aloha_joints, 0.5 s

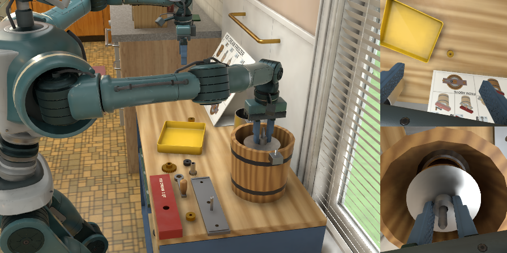R joints 94 21 -110 54 -76 78 -44, 610 -189 175, 0 0 -100, -96 26 0, 27. L joints 110 35 -114 64 -70 87 1, 582 284 291, 0 0 -100, 39 92 0, 110. Torso joints 411. Base. Camera -84 -1070 786, 41 79 -46, 89 -45 1
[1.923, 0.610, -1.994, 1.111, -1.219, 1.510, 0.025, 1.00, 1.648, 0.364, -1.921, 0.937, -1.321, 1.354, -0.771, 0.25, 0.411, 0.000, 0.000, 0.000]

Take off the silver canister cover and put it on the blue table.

[1.923, 0.611, -1.994, 1.111, -1.219, 1.510, 0.025, 1.00, 1.749, 0.373, -1.882, 0.953, -1.292, 1.467, -0.791, 0.00, 0.411, 0.000, 0.000, 0.000]
